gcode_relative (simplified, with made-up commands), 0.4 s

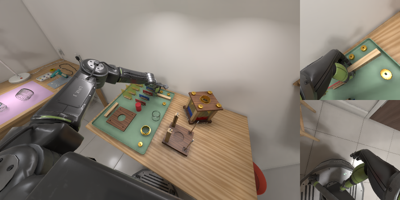R -63 -312 445, 37 52 -77, -38 -67 -64, 96, tips 15 -12 123, 21 106 124, 4 106 125, -13 107 122, -28 104 102. L 646 153 872, -1 0 -100, -99 15 1, 8, tips 15 -29 124, 15 -61 126, 6 -44 72, -10 -40 64, -21 -39 58. Base. Head 19 48. Camera 95 25 1424, 63 22 -74, 32 -95 0

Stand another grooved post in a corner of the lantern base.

T2 G91 G1 X-0.5 Y-2.7 Z15.6 A0.0 B0.0 C0.0 S0.0
T2 M100 (little) -0.3 -1.0 -1.1
